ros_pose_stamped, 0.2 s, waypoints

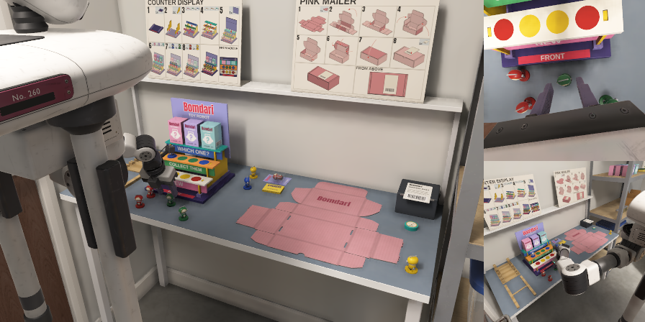R 670 174 59, 42 5 -90, 13 -99 0, 45. Base. Camera -312 -653 737, 80 43 -41, 46 -89 -4
pose: {position: {x: 0.6704, y: 0.1735, z: 0.0588}, orientation: {x: -0.974, y: -0.066, z: -0.218, w: 0.013}}
gripper: {position: 0.0452}
base: {forward: 0.0000, left: 0.0000, turn_left: 0.000}

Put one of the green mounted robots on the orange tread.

pose: {position: {x: 0.6828, y: 0.1755, z: 0.0348}, orientation: {x: -0.974, y: -0.064, z: -0.218, w: 0.013}}
base: {forward: -0.0003, left: -0.0003, turn_left: 0.000}
